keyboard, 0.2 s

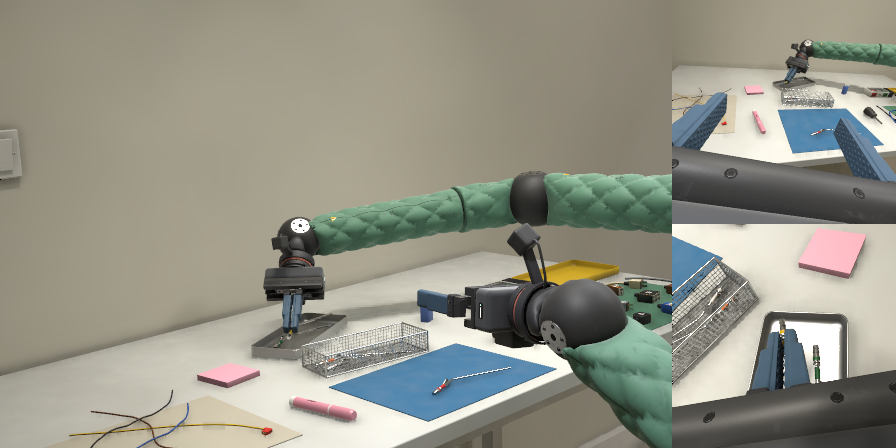R -109 485 1723, -8 63 -77, -99 0 11, 4. L 146 301 1159, -46 7 88, 88 11 46, 110. Camera 534, -1 17 99, 100 5 0

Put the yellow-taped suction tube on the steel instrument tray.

R> f10 w1 x4 L> w1
